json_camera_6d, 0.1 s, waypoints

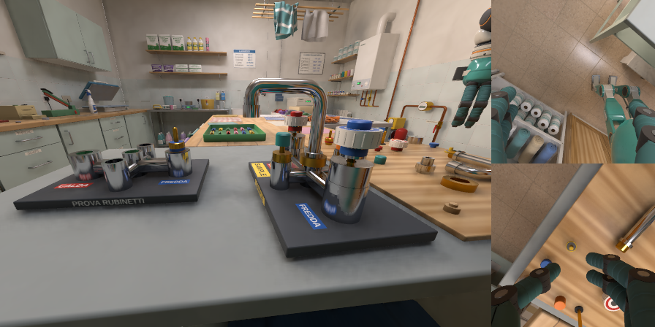R 586 -117 468, -2 94 33, -68 23 -69, 29, tips 0 -24 145, 12 23 147, -12 23 147. L -421 -43 -198, -1 94 34, 79 -21 58, 126, tips 0 75 145, 12 -74 147, -12 -74 147. Base. Head -38 20. Camera 1009, 0 -94 -34
{"right": {"position": [0.586, -0.117, 0.468], "rotation": [0.731, 0.239, -0.639, -0.682, 0.227, -0.695], "gripper": 0.029, "thumb": [0.000, -0.024, 0.145], "index": [0.012, 0.023, 0.147], "middle": [-0.012, 0.023, 0.147]}, "left": {"position": [-0.421, -0.043, -0.198], "rotation": [-0.616, -0.273, 0.739, 0.788, -0.208, 0.580], "gripper": 0.126, "thumb": [0.000, 0.075, 0.145], "index": [0.012, -0.074, 0.147], "middle": [-0.012, -0.074, 0.147]}, "base": [0.000, 0.000, 0.000], "head": [-0.665, 0.349]}

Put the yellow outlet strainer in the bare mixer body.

{"right": {"position": [0.588, -0.116, 0.469], "rotation": [0.731, 0.240, -0.639, -0.682, 0.226, -0.695], "gripper": 0.029, "thumb": [0.000, -0.024, 0.145], "index": [0.012, 0.023, 0.146], "middle": [-0.012, 0.022, 0.146]}, "left": {"position": [-0.420, -0.043, -0.198], "rotation": [-0.616, -0.269, 0.740, 0.787, -0.210, 0.580], "gripper": 0.126, "thumb": [0.000, 0.075, 0.145], "index": [0.012, -0.074, 0.147], "middle": [-0.012, -0.074, 0.147]}, "base": [0.000, -0.001, 0.000], "head": [-0.662, 0.348]}
